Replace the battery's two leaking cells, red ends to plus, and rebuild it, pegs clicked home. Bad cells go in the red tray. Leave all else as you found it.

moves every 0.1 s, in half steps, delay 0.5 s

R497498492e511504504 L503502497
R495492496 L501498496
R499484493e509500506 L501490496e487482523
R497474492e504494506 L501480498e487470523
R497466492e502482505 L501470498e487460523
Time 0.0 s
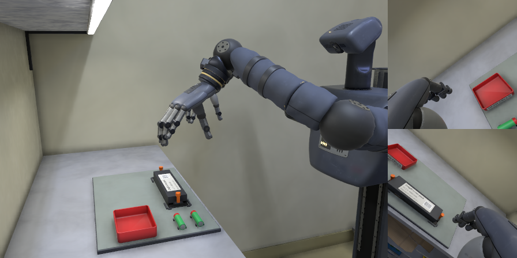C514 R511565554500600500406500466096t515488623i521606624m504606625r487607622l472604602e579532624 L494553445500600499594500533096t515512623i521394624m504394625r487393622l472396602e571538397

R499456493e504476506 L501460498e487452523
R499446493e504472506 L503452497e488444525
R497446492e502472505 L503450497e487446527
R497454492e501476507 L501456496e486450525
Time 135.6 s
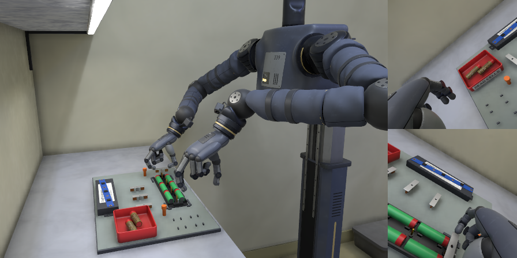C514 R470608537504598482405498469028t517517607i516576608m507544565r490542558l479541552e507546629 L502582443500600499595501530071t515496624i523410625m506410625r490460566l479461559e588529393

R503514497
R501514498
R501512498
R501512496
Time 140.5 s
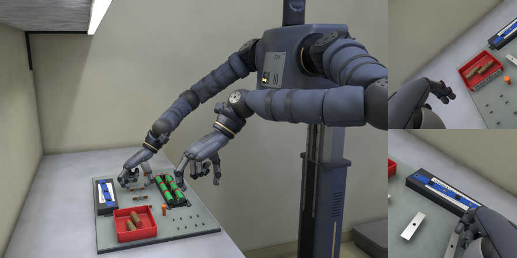C514 R451616512505598483405500469029t516517607i516577607m507544574r490540566l479539560e497554601 L502582443500600499595501530071t515496624i523410625m506410625r490460566l479461559e588529394

Rm500500497r500500497
Rm500500497r500500497l501501498
hold
Rm500500497r500500497l500500498
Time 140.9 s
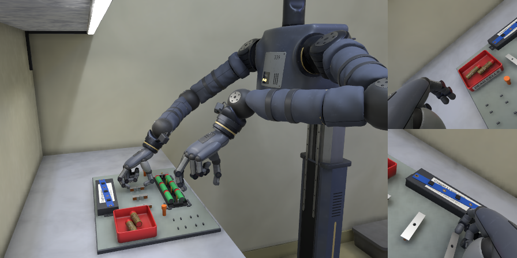C514 R451616512505598483405500469028t516518607i516577608m507544574r490540566l479539559e496554601 L502582443500600499595501530071t515496624i523410625m506410625r490460566l479461559e588529394

Rm500500497l500500498
R501498498
R501494498m500500497r500501498l500501498
R501490498e496484520
R503484497
R509472499m500501499r499501499l500501499
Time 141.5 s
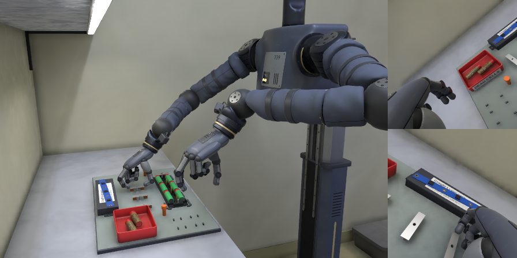C514 R451616512505598483405500470028t516518607i516577608m507544569r490540561l479540555e497554601 L502582443500600499595501530071t515496624i523410625m506410625r490460566l479461559e588529394

R520464504
R547468512
R572480520501500498500
R585494525
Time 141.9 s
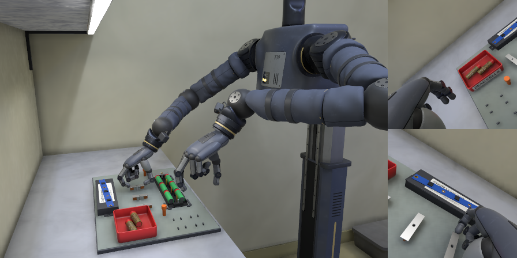C514 R451614513505599484405500469028t516518607i516577608m507544565r491540558l479540553e496553602 L502582443500600499595501530071t515496624i523410625m506410625r490460566l479461559e588529394

R584500523500502500500e528502554
R565508515e523498546
R542512508
R520510504
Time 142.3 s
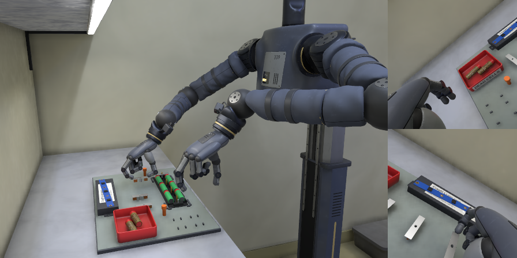C514 R456607514505598483405499470028t516518607i516577608m507545564r490541557l478541552e496551606 L502582443500600499595500530071t515496624i523410625m506410625r490460566l479461559e588529394

hold
hold
hold
R501502496498498499500
